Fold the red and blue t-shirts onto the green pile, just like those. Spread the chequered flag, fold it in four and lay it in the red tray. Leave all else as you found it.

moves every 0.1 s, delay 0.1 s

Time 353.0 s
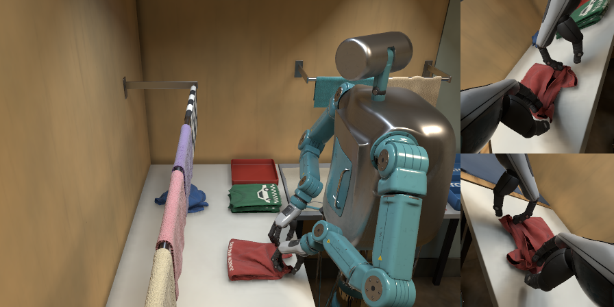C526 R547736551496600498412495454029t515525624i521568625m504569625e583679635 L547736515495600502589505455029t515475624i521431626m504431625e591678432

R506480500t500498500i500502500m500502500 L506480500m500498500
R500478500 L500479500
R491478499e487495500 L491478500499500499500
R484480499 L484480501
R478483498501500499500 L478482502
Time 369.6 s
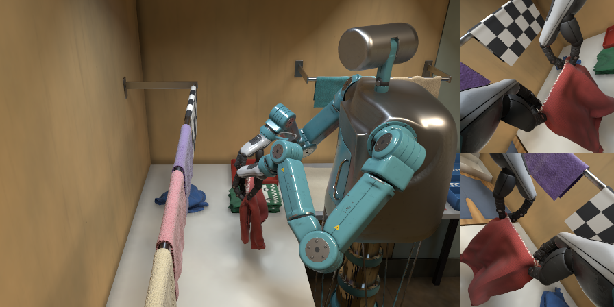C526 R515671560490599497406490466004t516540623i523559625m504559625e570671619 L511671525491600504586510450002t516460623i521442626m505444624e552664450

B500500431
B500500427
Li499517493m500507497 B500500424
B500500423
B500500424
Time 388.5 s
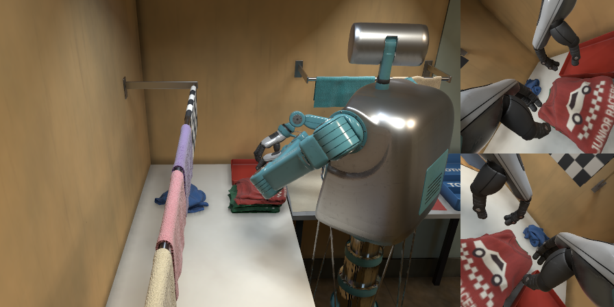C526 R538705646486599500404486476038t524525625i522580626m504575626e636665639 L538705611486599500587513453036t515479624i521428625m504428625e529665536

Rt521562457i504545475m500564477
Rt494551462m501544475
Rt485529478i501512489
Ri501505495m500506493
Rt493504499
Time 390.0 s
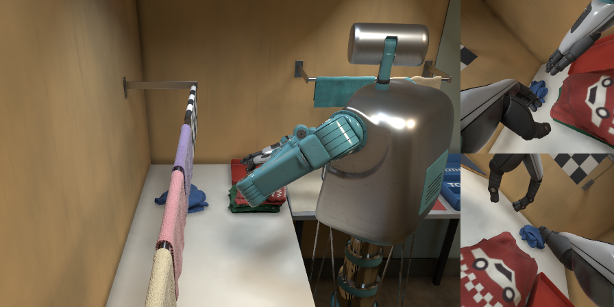C526 R535714639474597500404474490029t555604574i527644597m504653602e641673630 L526702601484598507583517446036t515479624i521428625m504428625e517663521

R498525493499509507500 L473498483504505502500
R497526496499508507500 L473499484504505502500
R498527497499507506500 L473501485503505502500e485487469
R498528499500507505500 L473502486503505503500
R499527499500506504500 L475502489503504504500
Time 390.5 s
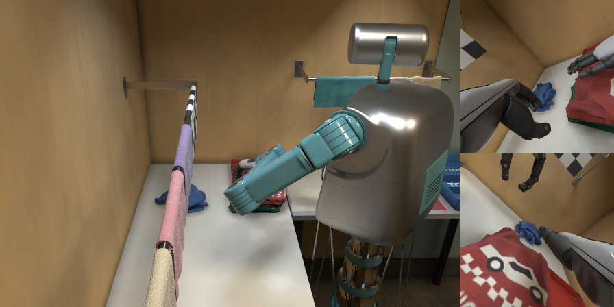C526 R534727636463593502407463505029t555604574i527644597m504653602e643680620 L511702593482597514576523440036t515479624i521428625m504428625e508659504

R499524499501504503500 L478503491503504503500
R499519500501503502500 L483502493502503502500
R499514500 L488502495502502502500
R499508500500502501500 L493501497
R500503500
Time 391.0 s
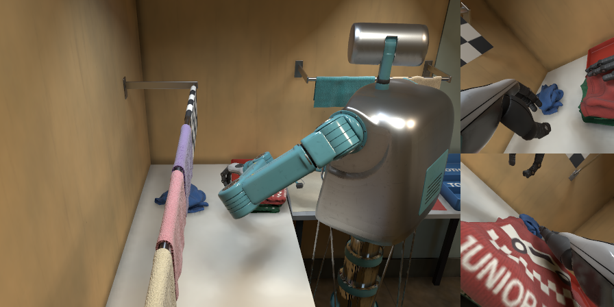C526 R533738636459591506410458512029t555604574i527644597m504653602e640681616 L501702589478595520571530436036t515479624i521428625m504428625e505655494

L499500500
hold
hold
R500501500
R500503500
R500504500
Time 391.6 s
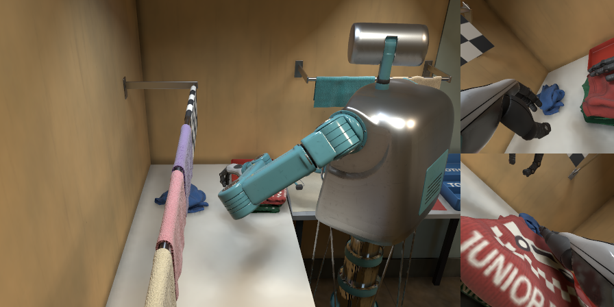C526 R533739636458591506410458513029t555604574i527644597m504653602e640681615 L500703588477595521571530437036t515479624i521428625m504428625e505655493

R500505500
R500506500
R500506500
R500506500
R500506500
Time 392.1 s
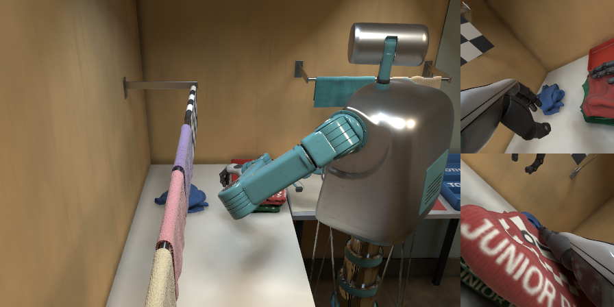C526 R533742636458591506410458513029t555604574i527644597m504653602e639681616 L500703588477595521571530437036t515479624i521428625m504428625e505655493

R500506500
R500506500
R500506500
R500506500
R500506500
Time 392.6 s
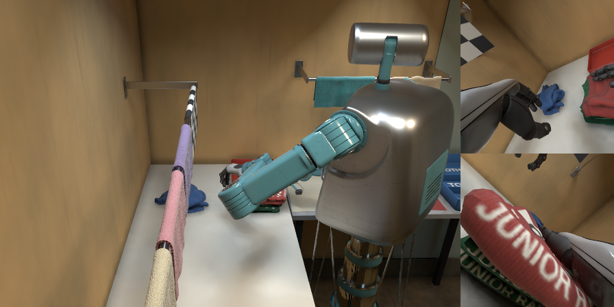C526 R533745636458591506410458513029t555604574i527644597m504653602e638680618 L500703589477595521571530437036t515479624i521428625m504428625e505655494

R500506500
R500507500m500500501
R500507500500499499500
R500507500t501500501
R501508500
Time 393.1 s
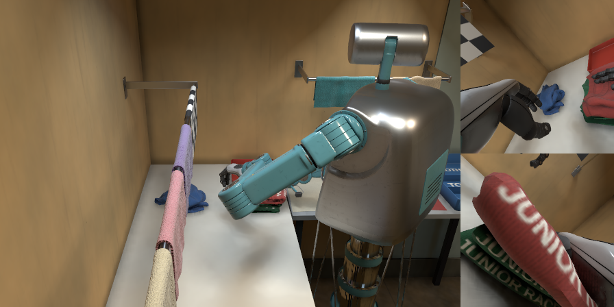C526 R533748636458590506410457513030t555604574i527644596m504655600e635678620 L500703588477595521571531437036t515479624i521428625m504428625e505655494

R501510499i499499501m500498503
R500500500500500499500t501499501i499498501m500497503
Rt500499502
Ri500498501
Rm500498502
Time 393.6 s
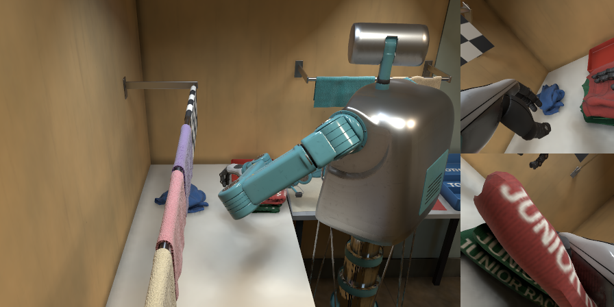C526 R533747636457590506411456513030t556604574i526643597m504654602e635678621 L500703588477595521571530437036t515479624i521428625m504428625e505655493

Rt501499501i500499501
hold
R501500500500500498500
R501496499i500499502m501498503
R501491499t499500500
R501485500i501500501
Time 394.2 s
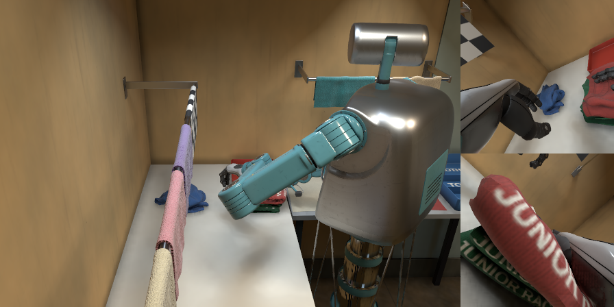C526 R533746635458591506410458512030t557603575i526642597m505653603e637679619 L500703589477595521571530437036t515479624i521428625m504428625e505655493

R501478500500500499500i501501499m500499501
R500472500i500501499m500501498
R500469500500501498500t500501499
R500468500500502497500m499502498
R500468498499502496500
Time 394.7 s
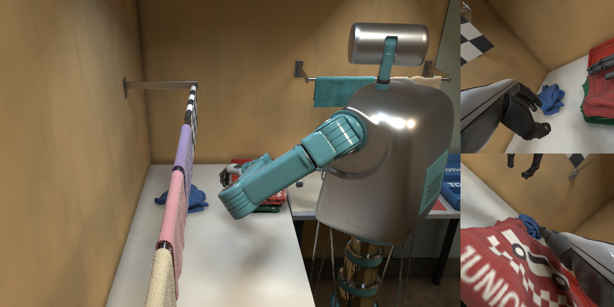C526 R533735635460592506409460513029t556604575i527643597m505652603e641682613 L500703589477595521571530437036t515479624i521428625m504428625e505654493

R499468497499502496500e501501497
R499468496500503496500t501499500e499500499
R499468495500503496500e499499503
R499470493499502496500t500500501e498498506
R499474494499502497500e496498505
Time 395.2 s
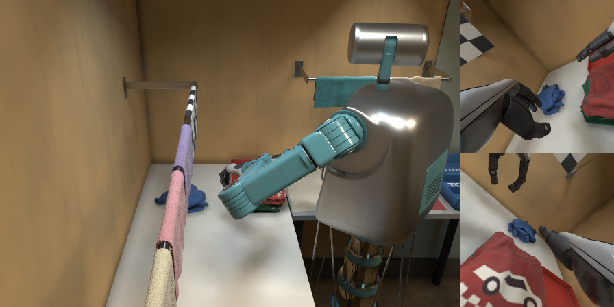C526 R533717633468594507407467518030t556604574i527643597m504654602e641683612 L500703588477595521571530437036t515479624i521428625m504428625e505655493

R500480495499501498500
R500485496500501498500
R500490498
R499496499
hold
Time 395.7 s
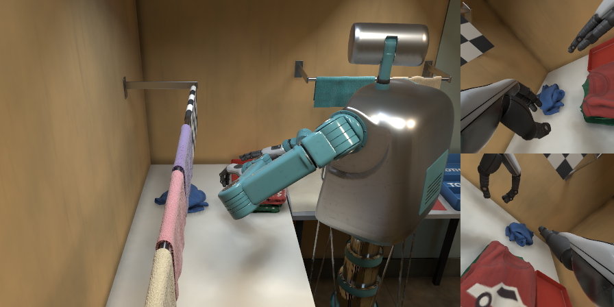C526 R533708631471596507407470520030t556604575i527643597m504654602e640683612 L500703588477595521571530437036t515479624i521428625m504428625e505655493

hold
hold
Rt502499500i500499501
Rt517484509i499492509m500495505
Rt522456528i497483516m500483514
Rt503427543i495469523m500467520
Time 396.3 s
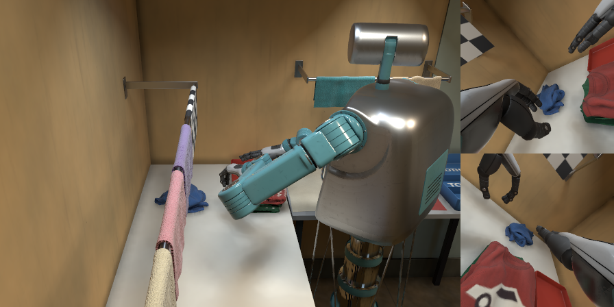C526 R533708631471596507407470520038t571588584i525635606m504647609e639683612 L500703589477595521571530437036t515479624i521428625m504428625e505655493

Rt461410541i496476516m500466516
Rt441424523i498483510m500471509
Rt453456506i499490505m500484503
Rt477479497
Rt491492497
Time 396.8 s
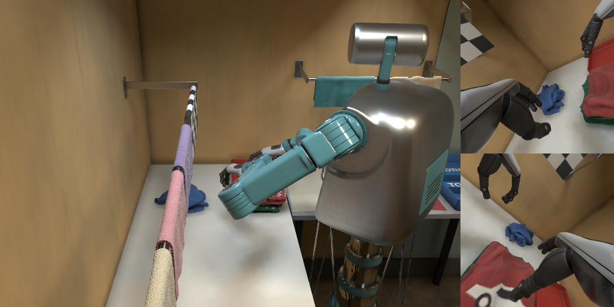C526 R533708631471596507407470520096t521493625i521608623m504607625e640683612 L500703589477595521571530437036t515479624i521428625m504428625e505655493

R500499499t496498499i500498501m500497500 L499500501
R499497498500499500500m500498500 L496500504500501500500
R497494497500498500500t499505501i500495501m500495500 L492499509500502500500
R495490496500496500500t500505501m500495500 L488499513499504499500
R494487494499495500500t500509502i500497501m500498500 L485499517499505499500t500499500i500501500m500501500
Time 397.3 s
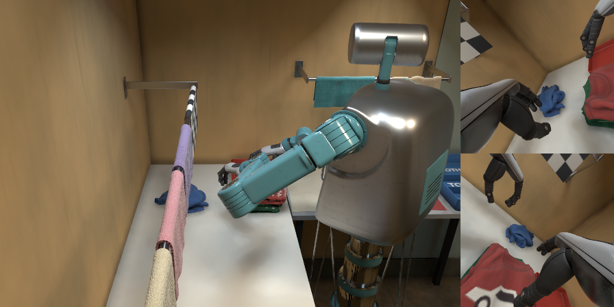C526 R532706630471595506406470518095t515492624i521601626m504603625e639682612 L498702591478595521570530435036t515479624i521428625m504428625e505654494

R494485493499495500500t500503501i500499500m500499500 L482499519499506499500t501495499i500504499m500502499
R493484492500495501500t500507500i500494500m500494500 L481499520499506499500t500499500i500501500m500501500
R493483492500495501500t500510499i500490499m500488500 L480498521499506499500i500499500m500499500
R493483492500495500500i500491499m500488500 L481498522499506499500m500499501e494489517
R493484492500494500500t500510500i500490500m500488500 L480499521499506499500i500499500
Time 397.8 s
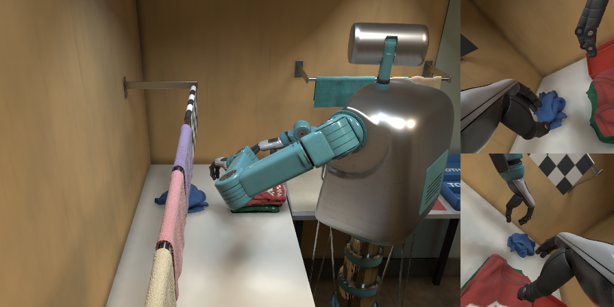C526 R529698626470595503405470509073t515504625i521591626m504592625e635680616 L489702601482596520563527427033t515477624i521429625m504428625e503651501

R493485493500494500500t500512500i500488500m500488500 L481499521499506499500
R494486494500495501500t500502500i500497500m500496500 L483498518499505499500m500501499
R495488494499496501500t500508500i500496500m500499500 L486498515499504499500
R496491496499497500500t500499500m500498500 L489499511500503500500
R498494497t500503500i500495500m500495500 L494499507500502500500
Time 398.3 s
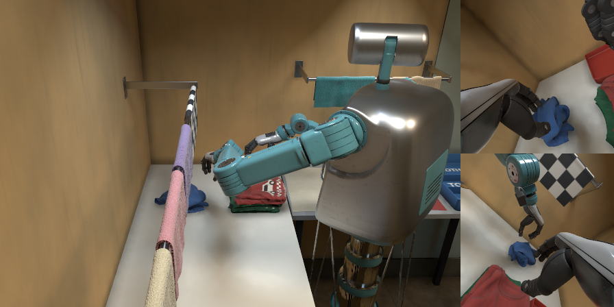C526 R526691623469595500405469501051t515515625i521580626m504582625e630678619 L480701611486597520556524421034t515478624i521428625m504429625e501646511

Rt500504500i500495500m500495500 L497500503
Rt500504500i500495500m500495500
Rt500500499i500499500m500499500
Rt500509499i500493499m500496499
Rt500501500i500499500m500499500
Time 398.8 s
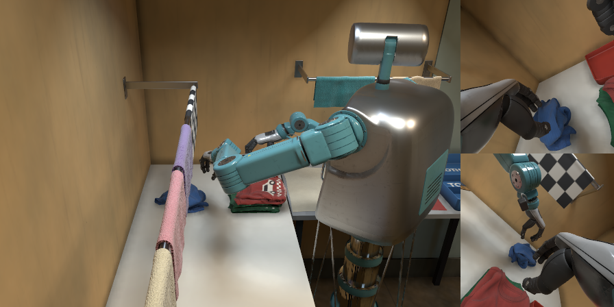C526 R525690622469595499405469500042t515518624i521574625m504576625e630678619 L479701612486597520556524421034t515478624i521428625m504429625e501645512

R500505500t500504500i500496500m500498500e500503502 L500504500e503512499
R500513500t500498500i500502500m500500501e501510505 L500512500e508529498
R499521501e501517506 L501522500e511542498
R499525501e502521506 L500527500500500500500e512546499
R500526500e502522505 L499527500e511544500
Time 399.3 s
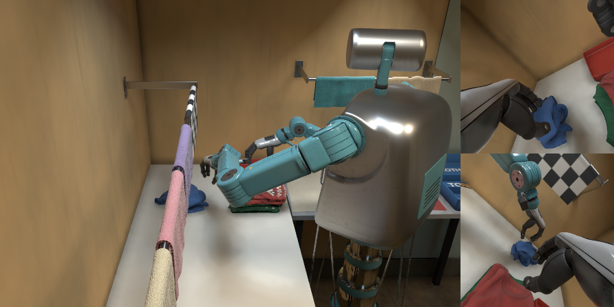C526 R525697622469595499405469500039t515520624i521573625m504574626e630681621 L479708612486597520556524421034t515478624i521428625m504429625e503655511

R500524500e501522505 L500524500500500500500e509539500
R500521500e500522505 L500521500e507536500
R500521500e500522505 L500521500e508536501
R500520500e500521505 L500519501e509537501
R500514500e498520507 L500514500e508535501
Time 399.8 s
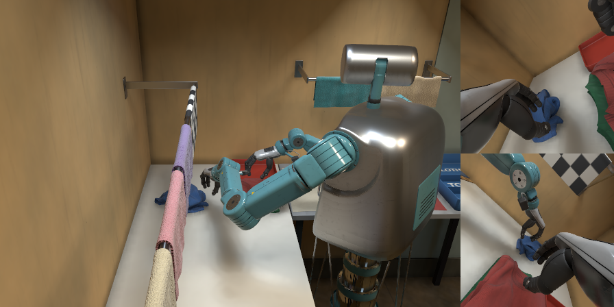C526 R525709622469595500405469500040t515520624i521574625m504574626e631693623 L479720612487597519556524420034t515478624i521428625m504429625e508676511

Re498513506 Le508526502
hold
hold
hold
hold
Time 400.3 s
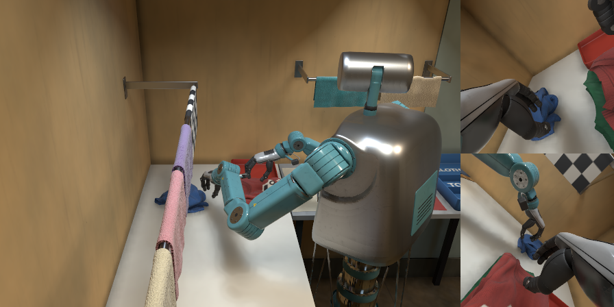C526 R525711622469595500405469500040t515520624i521574625m504574626e630698626 L479722612486597520556524421034t515478624i521428625m504429625e511687511

hold
L498503502499502499500
L495506503497505499500t500501500m500499500
L492510505495508498500
L490513506493510496500t500502500i500499500m500498500
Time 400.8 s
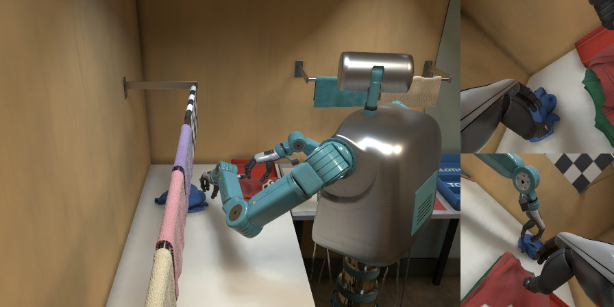C526 R525711622469595499405469500040t515520624i521574625m504574626e630698626 L477725613489598516551520416035t515478624i521428625m504428625e509684514

L490514507493511495500
L491515506493510496500
L492517505495508497500
L493517504497505498500
L494515502
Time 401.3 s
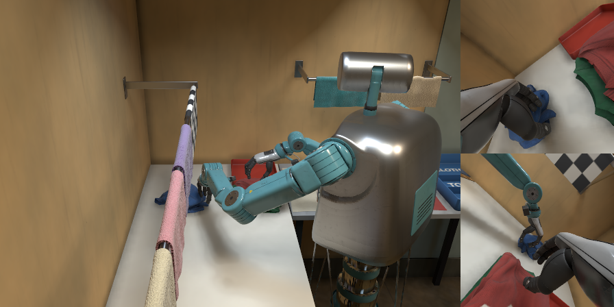C526 R525711622469595500405469500040t515520624i521574625m504574626e630698625 L473733616497600507538508408037t515479624i521427625m504427625e507679521

L496512502
L498507501
hold
hold
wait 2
L500501500
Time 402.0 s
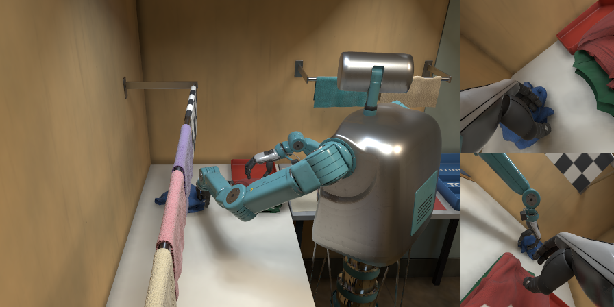C526 R525711622469595499405469500040t515520624i521574625m504574626e630698626 L472737617497600507538507408037t515479624i521427625m504427625e508679525

L500503500
L500505500
L500506500
L500506500
L500506499
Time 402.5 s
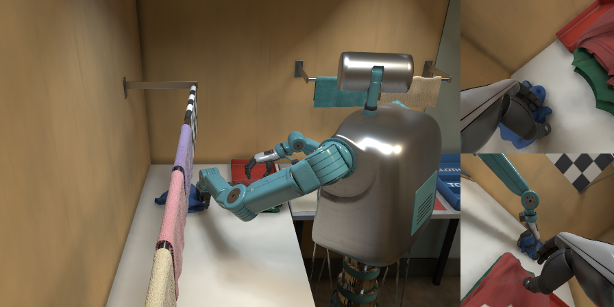C526 R525711622469595499405469500040t515520624i521574625m504574626e630698626 L472739617497600507538507408037t515479624i521427625m504427625e509679525

L500506499
L500506500
L500507500499501500500
L500507499m500500501
L500500500500500500500
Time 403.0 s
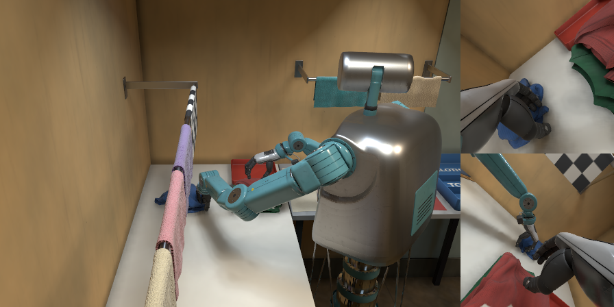C526 R525711622469595500405469500040t515520624i521574625m504574626e630698626 L472741617497600507537507407037t515479624i521427625m504427624e510679526

hold
Lm500499501
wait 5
L500502499499500500500m500499501
hold
hold
L500503499t500498500i500502500m500502500
Lt500497500
Lt501490499i500506499m500504499
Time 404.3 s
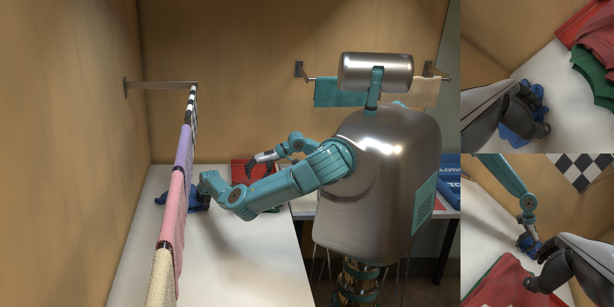C526 R525711622469595499405469500040t515520624i521574625m504574626e630698625 L472741617497600507537508407037t515479624i521428625m504427626e509680526

Lt500499500i500501500m500501500
Lt500494499i500504499m500503499
Lt500501501i500500501m500501501
Lt500498500i500501500m500501500
Lt501490498i500506499m500504500
Lt500498500i500503500m500504500
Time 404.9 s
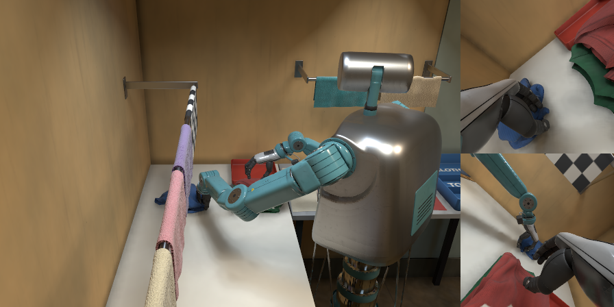C526 R525711622469595499405469500040t515520624i521574625m504574626e630698626 L472741616497600507537508407027t515473624i521432625m504430625e509680526

hold
Lt499500500i500500501m500500501
L501503500t501490497i500506498m500503499
Lt500499500i500503500m500504500
hold
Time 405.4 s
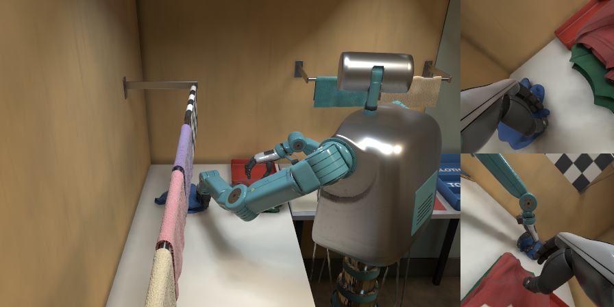C526 R525711622469595499405469500040t515520624i521574625m504574626e630698626 L472741617497600507537508407017t515467623i521437625m504433625e510680526

L500502499t499505502
Lt500500501i500501500m500499501
Lt501492498i500505498m500501500
Lt500501500i500500501m500499501
Lt500497499i500502500m500501500
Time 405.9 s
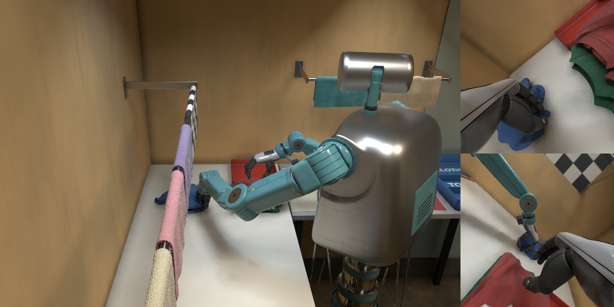C526 R525711622469595499405469500040t515520624i521574625m504574626e630698625 L472741617497600507537508407011t516464623i521441624m504436624e510680526

Lt501490497i500507498m500504499
Lt502481493i499513495m500507498
Lt502483493i499511495
L501503499t501487495m500505499
Li500509496
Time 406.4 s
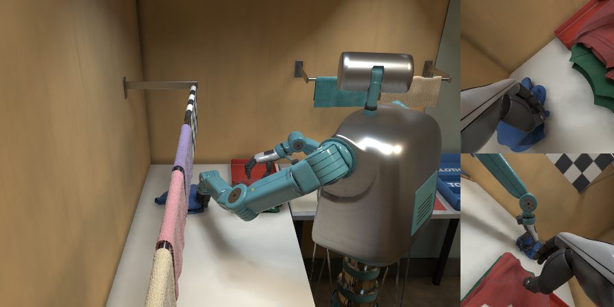C526 R525711622469595499405469500040t515520624i521574625m504574626e630698626 L472741617497600507537507407000t516457621i520445623m504441623e510680526

Lm500503500
Lt502488495i500511496
Lt502488495m500503500
Lt502488495i499512496
hold
L500503499t502491496i498511496m500503499
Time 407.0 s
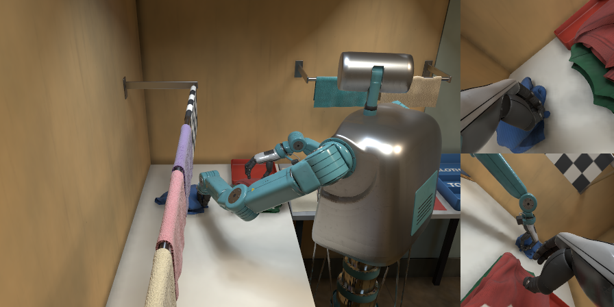C526 R525711622469595499405469500040t515520624i521574625m504574626e630698626 L472741617497600507537507407000t515452620i522446624m504444623e510680526

hold
Lt503491497
hold
Lt504491496i500511495
Lt504491496i500512495m500504500
hold
R500500500 L500500498t504491496
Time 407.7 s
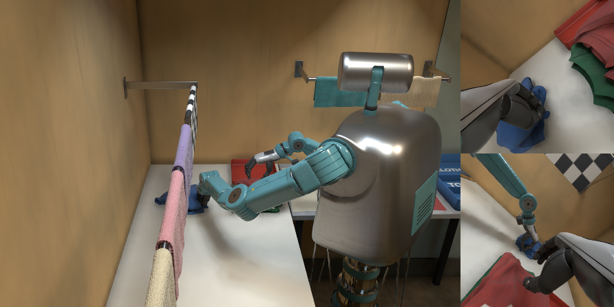C526 R525711622469595499405469500040t515520624i521574625m504574626e630698626 L472741617497600507537507407000t513450620i522447624m504445623e510680526

R501499501500500499500 L500497497t504490496
R503497502 L501492495500498499500
R504495503501500498500 L502486494500497499500i498511495m501504498
R506493504501500497500 L503481492500497500500
R508492505500500496500 L505479490500496500500t504489495i498512495
